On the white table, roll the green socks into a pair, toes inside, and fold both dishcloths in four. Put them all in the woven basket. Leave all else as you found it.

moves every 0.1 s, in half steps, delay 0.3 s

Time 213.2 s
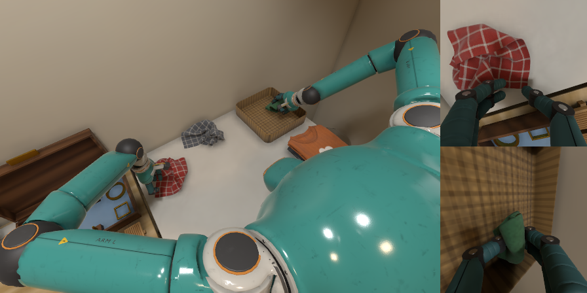C552 R557674447463571560462430560004t500489646i512508648m488512648e634584398 L428669343499600509509509401025t500522645i512479647m488479647e420585268

R501502498
hold
hold
hold
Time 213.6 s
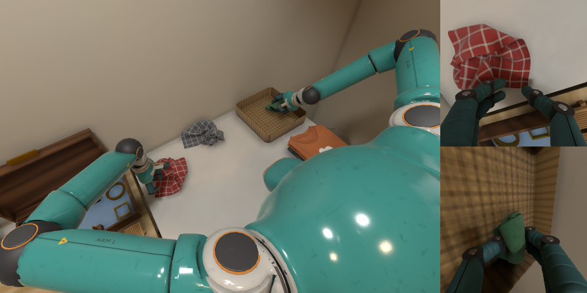C552 R558674447463571560462429560004t500489646i512508648m488512648e634584398 L428669343499600509509509401025t500522645i512479647m488479647e420585268

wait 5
Rt500511495i500490495m500490495
Rt500502497i500500497m500498497
Rt500491499i500511498m500507498
Rt500486500i500515499m500511499
Rt500486501i500515500m500511500
Rt500489501i500509500m500508500
Rt500496500i500503500m500503500
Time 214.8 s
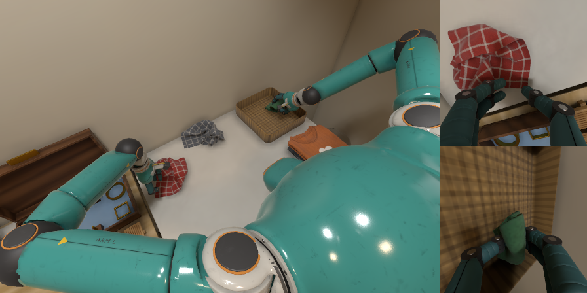C552 R558674447463571560462429560012t500485645i512513646m488516647e634584398 L428669343499600509509509401025t500522645i512479647m488479647e420585268

Rt500499500
R504498495m500499500
R511490486t500502500i500499500m500498500
R514476483495500496500t500505499i500496499m500496499
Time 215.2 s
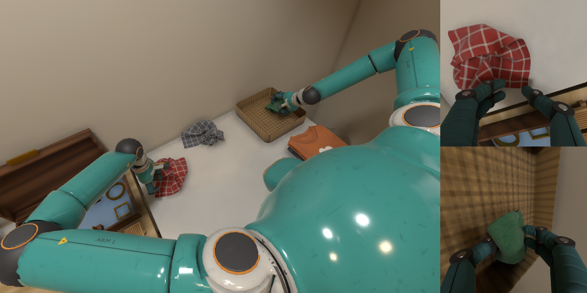C552 R558674447463571560462429560033t500474645i512524646m488525647e634584398 L428668343499600509509509401025t500522645i512479647m488479647e420585268

R510458485485500490500t500506499i500495499m500495499
R501448488474500485500i500496499e484426495
R497448495471500482500t500502500i500498500m500498500e466420498
R493450499472500481500e466436498
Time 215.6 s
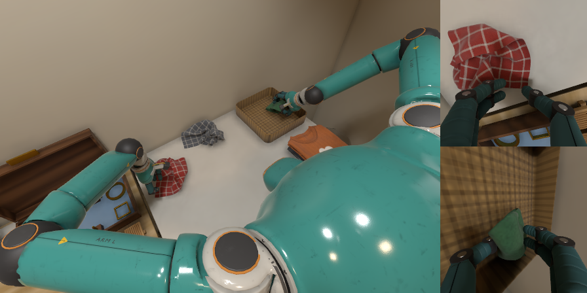C552 R560670444464573558461432562028t500477645i512522646m488522646e636578396 L429668343499600509509509401025t500522645i512479647m488479647e420585268

R492454501469502478500t500496501i500503501m500503501e468462503
R489456501464502477500t500495501i500504501m500504501e465482508
R483464499462500478500e460500515
R480460500462500478500e451504517
